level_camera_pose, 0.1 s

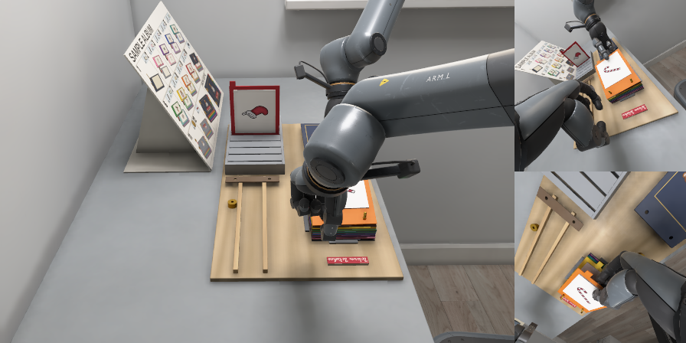R 146 499 827, 1 28 -96, -3 96 27, 1, tips 17 38 123, 24 56 124, 6 55 124, -14 43 57. L 90 476 610, 0 100 0, 19 0 -98, 11, tips 17 -27 108, 26 -65 109, 6 -44 75, -13 -40 66. Base. Camera 582, -1 53 85, 100 1 0
R536625457501528404497596527001t500500500i500500500m500500500r500500500 L523619402500600500519500402011t500500500i500500500m500500500r500500500 B500500500

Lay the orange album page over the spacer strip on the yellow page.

R537624457501528404497596527003t500498500i500501500m500502500r500499501 L523619402500600500519500402012i501500500m500500499r500500499
